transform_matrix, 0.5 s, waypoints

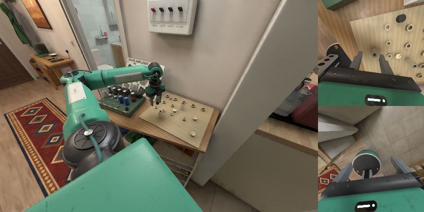R 551 -186 250, 0 0 -100, 0 -100 0, 110. L 422 506 143, 0 1 -100, 100 -5 0, 48. Base. Head 52 40. Camera 107 68 565, 47 60 -64, 79 -62 0
right matrix: 1.000 0.000 -0.002 0.551 0.000 -1.000 -0.002 -0.186 -0.002 0.002 -1.000 0.250; gripper: 0.110
left matrix: 0.053 0.999 0.002 0.422 0.999 -0.053 0.009 0.506 0.010 0.001 -1.000 0.143; gripper: 0.048
base: 0.000 0.000 0.000
head: 0.906 0.697

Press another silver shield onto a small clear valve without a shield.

left matrix: 0.053 0.999 0.006 0.436 0.999 -0.053 0.004 0.480 0.004 0.006 -1.000 0.100
